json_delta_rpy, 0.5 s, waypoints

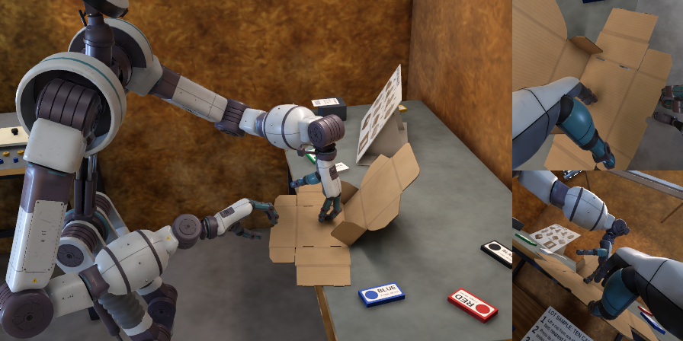R 443 -19 51, 66 28 -70, 65 26 72, 45, tips 21 25 153, 30 91 155, 6 90 154. L 591 87 65, -49 39 -78, -61 48 63, 119, tips 21 14 152, 30 -125 155, 6 -130 154. Base. Camera 487 -1345 946, -4 88 -47, 100 0 -7

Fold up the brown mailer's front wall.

{"right": {"position": {"x": 32.7, "y": 1.8, "z": -34.1}, "rotation": {"roll": 1.1, "pitch": -2.5, "yaw": -1.8}, "thumb": {"thumb_x": 0.1, "thumb_y": 0.3, "thumb_z": 0.0}, "index": {"index_x": 0.1, "index_y": 0.3, "index_z": 0.1}}, "left": {"position": {"x": -1.4, "y": 3.5, "z": -11.6}, "rotation": {"roll": 1.3, "pitch": 2.3, "yaw": 0.4}, "thumb": {"thumb_x": 0.1, "thumb_y": 0.1, "thumb_z": 0.4}, "index": {"index_x": 0.3, "index_y": -4.3, "index_z": -1.1}, "middle": {"middle_x": -3.3, "middle_y": -24.9, "middle_z": -6.1}}, "base": {"forward": 0.1, "left": 0.0, "turn_left": 0.0}}
